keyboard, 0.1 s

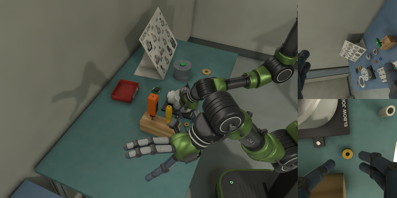R 195 1012 898, 3 100 -2, 91 -3 -41, 41, tips 0 -30 145, 12 28 146, -12 28 147. L -18 576 358, -92 32 -24, 31 95 8, 126, tips 0 75 145, 12 -74 147, -12 -74 147. Base. Camera 1888, 0 70 72, 100 0 0

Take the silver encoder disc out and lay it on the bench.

R> r22 w5 x1
